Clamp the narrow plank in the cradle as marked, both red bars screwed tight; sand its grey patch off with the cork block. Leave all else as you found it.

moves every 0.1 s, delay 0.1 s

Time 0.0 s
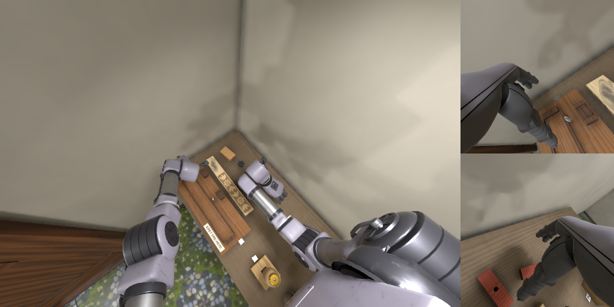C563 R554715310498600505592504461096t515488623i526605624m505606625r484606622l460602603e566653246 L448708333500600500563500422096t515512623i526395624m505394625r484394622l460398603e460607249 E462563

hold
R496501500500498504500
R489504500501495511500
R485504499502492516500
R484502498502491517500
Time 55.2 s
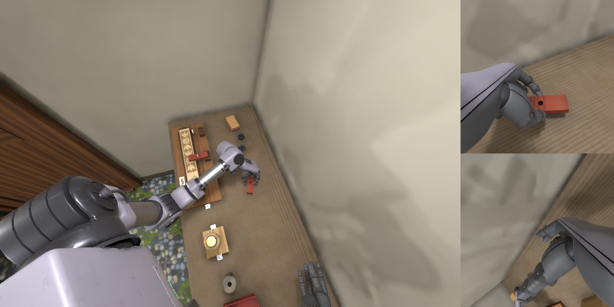C563 R568661233493508599547588496096t515488623i526605624m505606625r484606622l460602603e489643143 L526703316504591458403495478011t512472624i522435625m505456563r488458556l472461551e446651272 E550563

L473491523499483500500
L471494525500481500500
L471494525500481500500
L472495525500481499500
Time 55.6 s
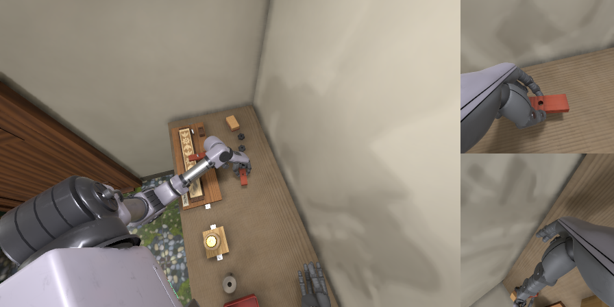C563 R568661233493508599547588496096t515488623i526605624m505606625r484606622l460602603e489643143 L515698325514591460410494456012t512472624i522435625m505455562r488458556l472460551e431650275 E550563

L472495525500482500500
L471495525500481500500t510465485
L471495525500481500500
L472495524501481500500
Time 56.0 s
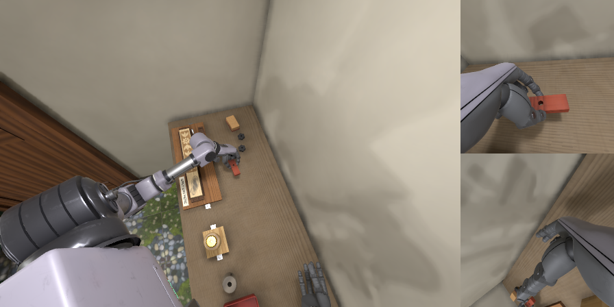C563 R568661233493508599547588496096t515488623i526605624m505606625r484606622l460602603e489643143 L504695335524590465425494434012t513472624i522435625m505455562r488458556l472460551e416645279 E550563

L472495525501481500500
L472495524500481500500
L472495524500481500500
L473495524500481500500
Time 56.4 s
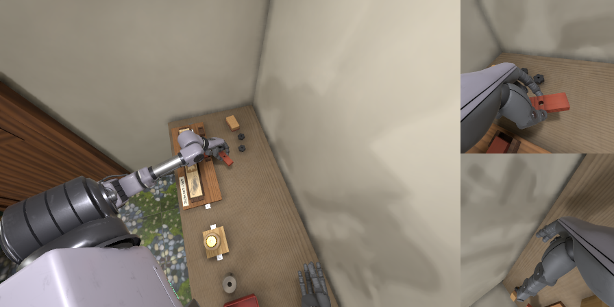C563 R568661233493509599547588496096t515488623i526605624m505606625r484606622l460602603e489643143 L492693346533591473446495416012t514472624i522435625m505455562r488458556l472460551e404639281 E550563

L473495524500481500500
L473495523501482500500
L472495524501481500500
L472495524500481500500
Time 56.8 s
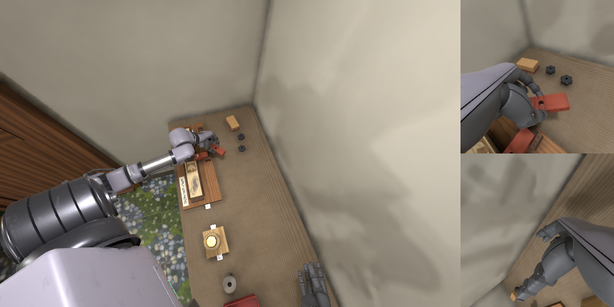C563 R568661233493508599547588496096t515488623i526605624m505606625r484606622l460602603e489643143 L482691355538591482467495406012t514472624i522435625m505455562r488458556l472460551e396632284 E550563

L473495524500481500500
L473495524500481500500
L473495524500481500500
L473494524500481500500
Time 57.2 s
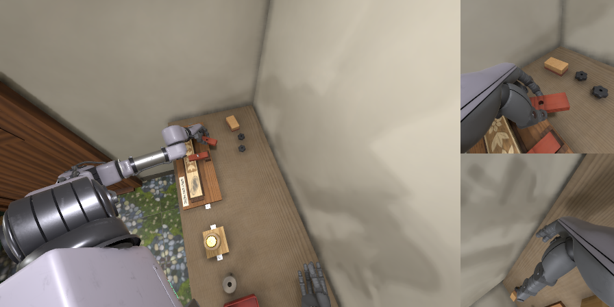C563 R568661233493508599547588496096t515488623i526605624m505606625r484606622l460602603e489643143 L470689365542591493494495400012t515472624i522435625m505455562r488458556l472460551e390626288 E550563

L473494525501481500500
L473495524501481500500
L473496523500481500500
L475499522500483501500
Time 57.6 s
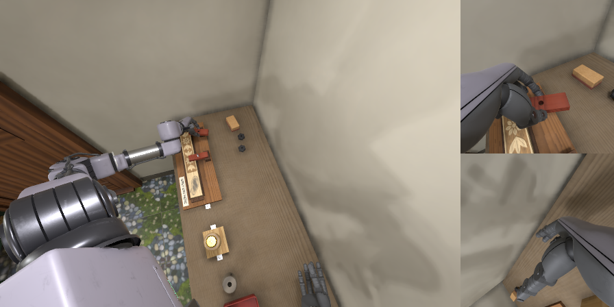C563 R568661233493508599547588496096t515488623i526605624m505606625r484606622l460602603e489643143 L457686377542590506524495403012t515472624i522435625m505455562r488458556l472460551e388620293 E550563

L480503519500486501500
L487509513500489500500
L492513507500493500500
L496513503
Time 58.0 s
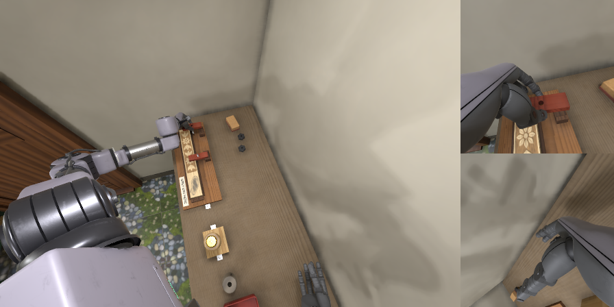C563 R568661233493508599547588496096t515488623i526605624m505606625r484606622l460602603e489643143 L448687385540591514544495410012t515472624i522435625m505455562r488458556l472460551e389621294 E550563

L499509501
L500504500
hold
L500500500
